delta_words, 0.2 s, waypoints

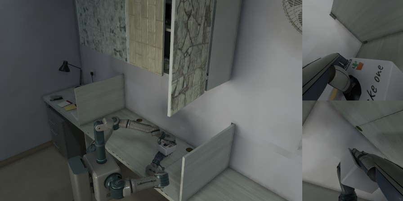R 127 1315 1752, 28 -88 37, 44 47 77, 27, tips 56 104 74, 27 140 92, 4 151 96, -17 141 93, -40 121 80. L 181 1355 1803, 17 97 17, -97 19 -13, 2, tips 17 -42 120, 21 -69 122, 3 -49 124, -12 -55 119, -28 -57 108. Camera 1517, 0 46 89, 100 -1 0

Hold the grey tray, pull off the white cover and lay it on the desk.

R right 0 close 1t500500501i500500500m500500500r500501499l500500500 L left 1 down 1 tipnear 2 ccw 3 tipleft 1 close 1t500501500i500499500m500499500r500499500l500499500
